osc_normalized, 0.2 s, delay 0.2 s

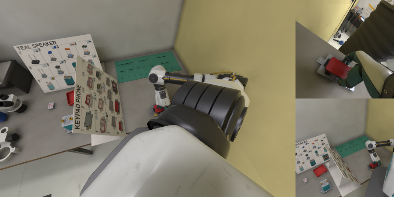R 161 -364 31, -2 -1 -100, -82 57 1, 54, tips 14 12 124, 24 81 125, 5 81 125, -10 42 58, -22 41 53. Base. Head -50 60. Camera 32 -57 684, 32 -38 -87, -76 -64 0

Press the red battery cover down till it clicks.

[-0.001, 0.001, 0.014, 0.000, 0.000, 0.000, -0.21, 0.000, 0.000, 0.000, 0.000, 0.007, 0.000, 0.006, 0.005, 0.000, 0.000, 0.002, 0.008, 0.003, -0.003, 0.006, 0.000, 0.000, 0.000, 0.000, 0.000]
